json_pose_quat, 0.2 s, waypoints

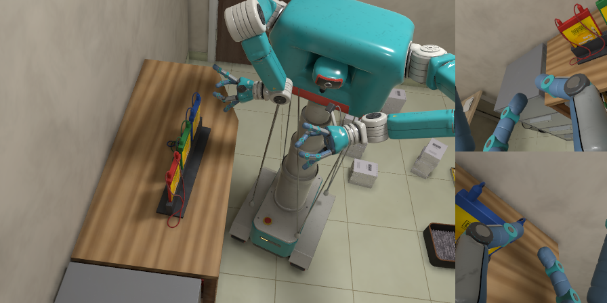R 298 -308 242, 21 -95 -25, -97 -22 2, 25, tips 0 -19 123, 96 0 108, 0 19 123, -94 0 111. L 477 34 325, 62 -75 -21, -77 -64 0, 16, tips 0 15 123, 96 0 108, 0 -15 123, -96 0 108. Base. Camera 1236 119 1196, -58 -23 -78, -44 90 6
{"right": {"position": [0.298, -0.308, 0.242], "rotation": [0.390, 0.621, -0.487, 0.474], "gripper": 0.025, "thumb": [0.000, -0.019, 0.123], "index": [0.096, 0.000, 0.108], "middle": [0.000, 0.019, 0.123], "ring": [-0.094, 0.000, 0.111]}, "left": {"position": [0.477, 0.034, 0.325], "rotation": [0.268, 0.705, -0.330, 0.568], "gripper": 0.016, "thumb": [0.000, 0.015, 0.123], "index": [0.096, 0.000, 0.108], "middle": [0.000, -0.015, 0.123], "ring": [-0.096, 0.000, 0.108]}, "base": [0.000, 0.000, 0.000]}

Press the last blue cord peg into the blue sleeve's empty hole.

{"right": {"position": [0.291, -0.277, 0.266], "rotation": [0.391, 0.620, -0.487, 0.474], "index": [0.096, 0.000, 0.109], "middle": [0.000, 0.020, 0.123], "ring": [-0.096, 0.000, 0.108]}, "left": {"ring": [-0.096, 0.000, 0.109]}}
